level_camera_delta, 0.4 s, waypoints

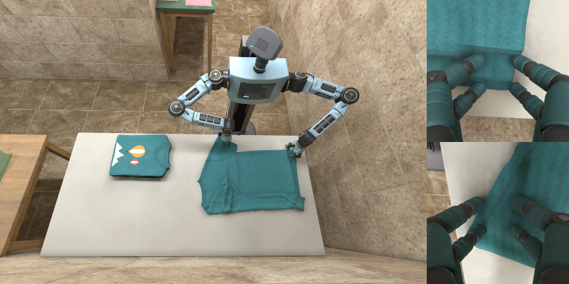R 118 1204 540, 0 100 0, 7 0 -100, 28, tips 19 -22 131, 19 22 131, -19 22 131, -19 -22 131. L 564 1204 465, 0 100 0, -7 0 100, 28, tips 18 22 131, 19 -22 131, -19 -22 131, -19 22 131. Base. Camera 1226, 3 91 40, 100 -3 0

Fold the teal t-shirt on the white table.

R501507500500500500501t500500500i500500500m500500500r500500500 L499506500500500500501t500500500i500500500m500500500r500500500 B500500500
